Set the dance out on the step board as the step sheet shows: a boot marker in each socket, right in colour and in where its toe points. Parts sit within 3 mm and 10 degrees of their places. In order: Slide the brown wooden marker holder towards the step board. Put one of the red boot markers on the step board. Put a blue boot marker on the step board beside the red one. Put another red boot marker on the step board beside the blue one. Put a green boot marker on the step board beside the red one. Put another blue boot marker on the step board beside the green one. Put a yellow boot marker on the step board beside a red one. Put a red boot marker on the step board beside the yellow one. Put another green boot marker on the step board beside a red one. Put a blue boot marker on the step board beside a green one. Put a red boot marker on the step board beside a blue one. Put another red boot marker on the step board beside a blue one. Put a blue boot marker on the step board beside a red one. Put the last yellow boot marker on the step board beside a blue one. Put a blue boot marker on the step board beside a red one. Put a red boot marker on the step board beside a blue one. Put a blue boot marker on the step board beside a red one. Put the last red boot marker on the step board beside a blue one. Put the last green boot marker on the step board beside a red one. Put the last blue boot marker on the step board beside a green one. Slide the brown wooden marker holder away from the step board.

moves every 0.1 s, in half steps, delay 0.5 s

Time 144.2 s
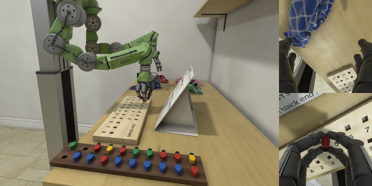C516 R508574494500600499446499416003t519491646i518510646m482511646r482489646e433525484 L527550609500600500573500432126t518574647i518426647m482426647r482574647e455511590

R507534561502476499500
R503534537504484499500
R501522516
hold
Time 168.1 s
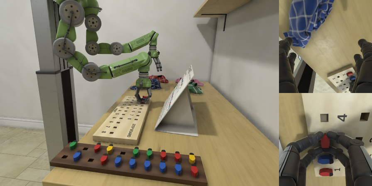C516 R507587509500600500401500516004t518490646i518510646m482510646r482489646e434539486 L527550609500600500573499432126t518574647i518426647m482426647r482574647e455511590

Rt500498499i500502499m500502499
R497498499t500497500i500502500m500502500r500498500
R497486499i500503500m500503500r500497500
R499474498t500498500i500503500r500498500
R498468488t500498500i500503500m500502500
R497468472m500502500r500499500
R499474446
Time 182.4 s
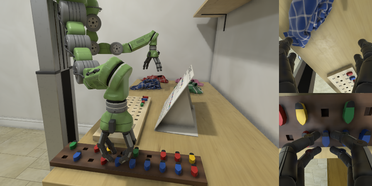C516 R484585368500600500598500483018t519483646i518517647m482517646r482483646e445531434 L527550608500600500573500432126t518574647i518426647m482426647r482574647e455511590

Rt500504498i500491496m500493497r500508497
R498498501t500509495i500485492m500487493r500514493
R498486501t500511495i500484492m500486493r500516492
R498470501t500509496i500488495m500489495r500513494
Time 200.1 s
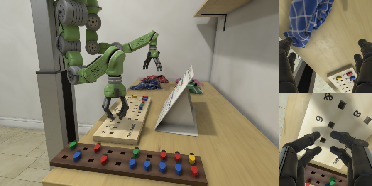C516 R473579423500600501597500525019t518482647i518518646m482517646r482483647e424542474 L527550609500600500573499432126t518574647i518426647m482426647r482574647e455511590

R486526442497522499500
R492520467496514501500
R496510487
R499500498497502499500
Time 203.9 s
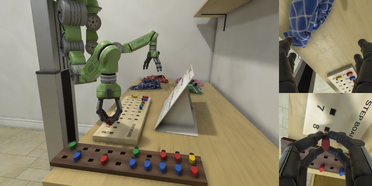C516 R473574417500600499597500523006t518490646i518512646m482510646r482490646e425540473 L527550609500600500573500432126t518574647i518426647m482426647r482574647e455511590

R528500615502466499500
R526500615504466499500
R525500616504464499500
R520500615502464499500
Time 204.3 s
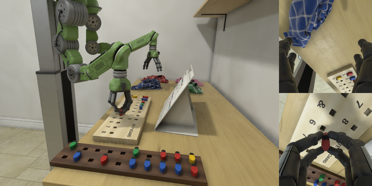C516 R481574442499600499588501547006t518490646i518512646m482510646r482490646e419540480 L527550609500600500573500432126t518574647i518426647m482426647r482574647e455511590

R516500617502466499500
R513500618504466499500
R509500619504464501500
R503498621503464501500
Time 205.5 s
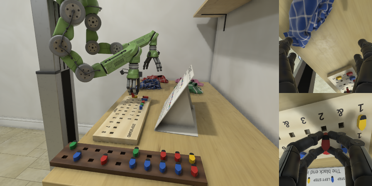C516 R491576515500600499530501595006t518490646i518512646m482510646r482490646e426540485 L527550609500600500573500432126t518574647i518426647m482426647r482574647e455511590

R497498499502500499500t500508497i501488495m501491497r501510496
R499500498i501488495m501491496r501510496
Ri501488495m501490496r501510496
Rt499508496i501488495m501490496r501510496
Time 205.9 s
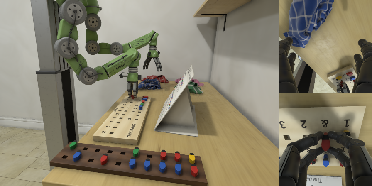C516 R490583525500600499516501599006t518490646i518512646m482510646r482490646e428544487 L527550609500600500573499432126t518574647i518426647m482426647r482574647e455511590

R499502496
R500504494
R501506496
R499508498
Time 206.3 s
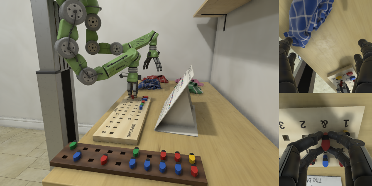C516 R490582525500600500516500599006t519489647i518512646m482510646r482490646e427545487 L527550609500600500573499432126t518574647i518426647m482426647r482574647e455511590

R497510499
R497510499
R500510500
R499510498
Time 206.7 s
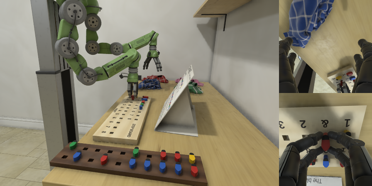C516 R491583524500600500516500599007t518489646i518512646m482510646r482490646e427545487 L527550609500600500573499432126t518574647i518426647m482426647r482574647e455511590

R497508499
R497506499
hold
Rt500510496i501487495m501489495r501512495
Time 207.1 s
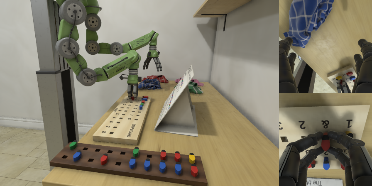C516 R491585524500600500516500599007t518489646i518512646m482510646r482490646e427546487 L527550609500600500573499432126t518574647i518426647m482426647r482574647e455511590

Rt500511496i501485494m501487494r501514494
Rt500509496i501487495m501489495r501512495
Rt500503498i500495498m500496498r500504498
R497500499t500499500i500501500m500501500r500499500
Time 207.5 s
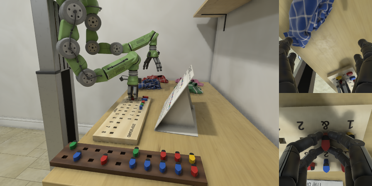C516 R491587524500600500516500599006t518489646i518512646m482510646r482490646e427546487 L527550609500600500573499432126t518574647i518426647m482426647r482574647e455511590

Rt500499500i500501500m500501500r500499500
Rt500498500i500502500m500502500r500498500
Rt500498500i500502500m500502500r500498500
R499498498t500496500i500504500m500504500r500496500
R499488498i500505500r500495500
R499476498i500503500m500503500
R502468487500506500500i500501500m500502500
R505466469500512500500
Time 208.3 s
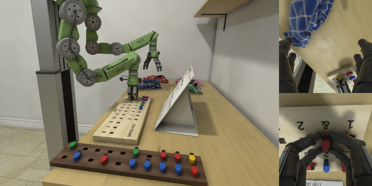C516 R491587524500600500516500599011t519486646i518514646m482513646r482488646e427546487 L527550609500600500573499432126t518574647i518426647m482426647r482574647e455511590

R508474441500522500500
R513482416500530500500
R512490393500534500500
R505496379498534501500
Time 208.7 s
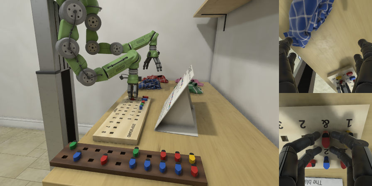C516 R491583523500600500518500598018t519483646i518518646m482516646r482483646e427545487 L527550609500600500573499432126t518574647i518426647m482426647r482574647e455511590

R495500373498536501500
R486500376498536501500
R477500381498534501500
R469500384498534501500
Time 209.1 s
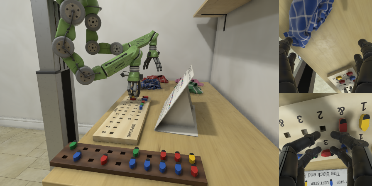C516 R493579506500600501538499593018t519483646i518518646m482517646r482483646e424543483 L527550609500600500573499432126t518574647i518426647m482426647r482574647e455511590

R462500386496536501500
R454500389496536501500
R448500391498534501500
R442500392498534501500
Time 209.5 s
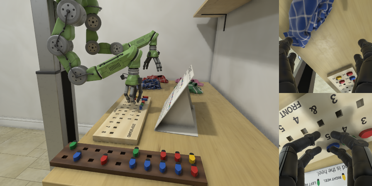C516 R491578479500600501561499580018t519483646i518518646m482517646r482483646e419543481 L527550609500600500573499432126t518574647i518426647m482426647r482574647e455511590

R439500396496536501500
R435500395496536501500
R433500395496534501500
R433500395498534501500
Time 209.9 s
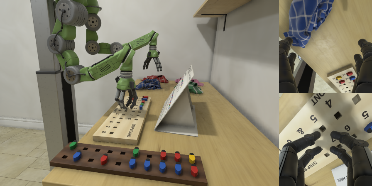C516 R481578454500600502580499561018t519483646i518518646m482517646r482483646e415542482 L527550609500600500573499432126t518574647i518426647m482426647r482574647e455511590

R431500396498536501500
R431500396497536503500
R431500396497536503500
R433500395498534501500
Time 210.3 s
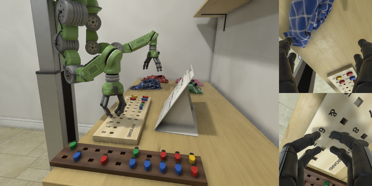C516 R467578432501600501593499538018t519483646i518518646m482517646r482483646e416542482 L527550609500600500573499432126t518574647i518426647m482426647r482574647e455511590

R443510407498534501500
R452522421499534503500
R467528443499528503500
R480526462496518501500
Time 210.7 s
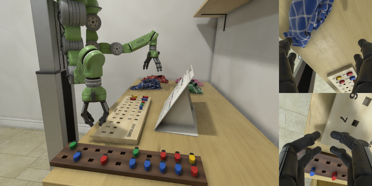C516 R453579409500600501599499511018t519483646i518518646m482517646r482483646e421542474 L527550609500600500573499432126t518574647i518426647m482426647r482574647e455511590

R490516482496508501500
hold
hold
hold
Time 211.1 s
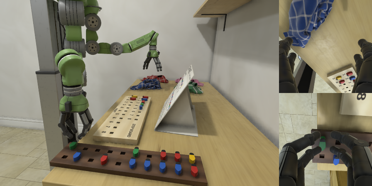C516 R442583392500600502599500487018t519483646i518518646m482517646r482483646e422543462 L527550608500600500573499432126t518574647i518426647m482426647r482574647e455511590

hold
R500512500t500505500i500496500m500496500r500505500
R500524500
R497518499t500505500i500496500m500496500
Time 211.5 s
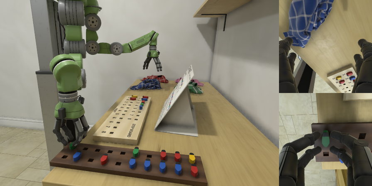C516 R441585390500600500599500484018t519483646i518518646m482517646r482483646e422544461 L527550608500600500573500432126t518574647i518426647m482426647r482574647e455511590

R498506501t500505500i500495500m500496500r500505500
R498500501t500502500m500496500r500505500
Rt500499500i500501500m500495500r500501500
Rt500504498i500495498m500496498r500504498
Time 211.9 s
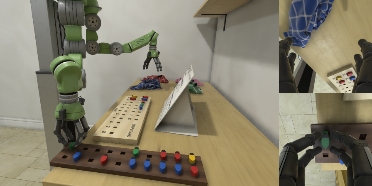C516 R441588390500600500599500484012t519487646i518515646m482514646r482486646e422545461 L527550608500600500573500432126t518574647i518426647m482426647r482574647e455511590

R498498501t500509496i500489495m500490495r500510495
R498486501t500510496i500488495m500490495r500513494
R498470501
R498456501r500511496
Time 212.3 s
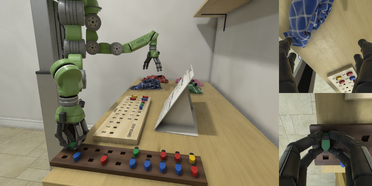C516 R441589390500600500599500484009t519488647i518513647m482512647r482489647e422545462 L527550609500600500573499432126t518574647i518426647m482426647r482574647e455511590

R499450503i500487495m500489495r500511495
R504454513500494500500t500509496i500486494m500488494r500513494
R513464527502486499500t500510496i500484494m500486494r500515494
R525476546502476499500t500511495i500484493r500515493
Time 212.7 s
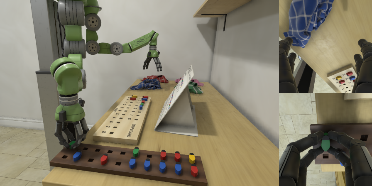C516 R441586389500600500599500484006t519490646i518512646m482510646r482490646e422544461 L527550608500600500573500432126t518574647i518426647m482426647r482574647e455511590

R540486567500468500500m500486494
R553492586500464500500i500484493
R563498598502462499500
R568500602502462499500
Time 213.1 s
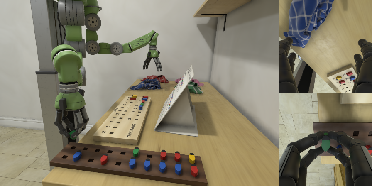C516 R443576392500600500599500489006t519490646i518512646m482510646r482490646e423540462 L527550608500600500573500432126t518574647i518426647m482426647r482574647e455511590

R570500601502462499500
R570502601502460499500
R568502602502462499500
R566500603504462499500
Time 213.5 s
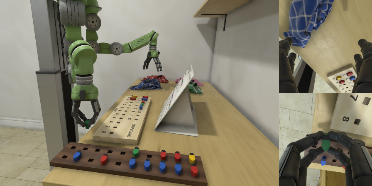C516 R454574410500600499599500515006t519490646i518512646m482510646r482490646e421540474 L527550609500600500573500432126t518574647i518426647m482426647r482574647e455511590

R565500605503462497500
R559500607501462497500
R554500609502462499500
R548500611504462499500
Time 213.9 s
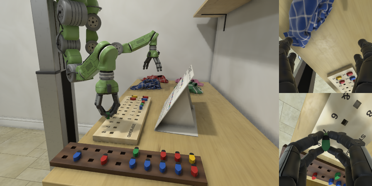C516 R470574432499600499590502543006t519490646i518512646m482510646r482490646e417540481 L527550609500600500573500432126t518574647i518426647m482426647r482574647e455511590

R540498611504462499500
R530500619504462499500
R522500621504462499500
R511498625502462499500
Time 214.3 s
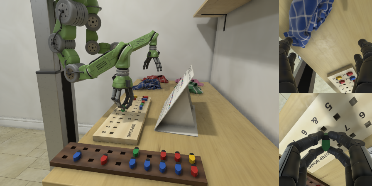C516 R484574456499600499574502567006t519490646i518512646m482510646r482490646e417540481 L527550609500600500573500432126t518574647i518426647m482426647r482574647e455511590

R498502626502462499500
R489512615504462499500
R484526600504464499500
R485534572504472499500
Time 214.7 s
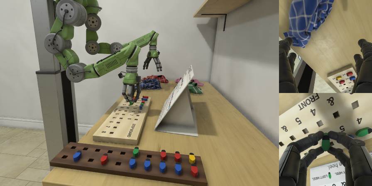C516 R491574481499600499551501586006t519490646i518512646m482510646r482490646e419539481 L527550609500600500573500432126t518574647i518426647m482426647r482574647e455511590

R487534546504480499500
R492522521
Re491462497
Re492458496
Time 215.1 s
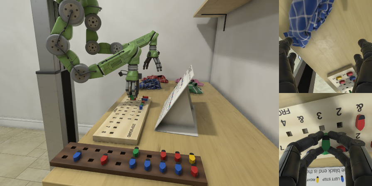C516 R490578506500600499525501597006t519490646i518512646m482510646r482490646e422542483 L527550609500600500573500432126t518574647i518426647m482426647r482574647e455511590

Re492458496
hold
R498500501
R499502498500498500500
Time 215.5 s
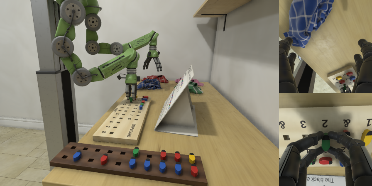C516 R488582512500600500516500599006t519490646i518512646m482510646r482490646e421545483 L527550609500600500573499432126t518574647i518426647m482426647r482574647e455511590

R499504496500496500500
R499506496500496500500
R499508498
R497510499
R497510499e497498499
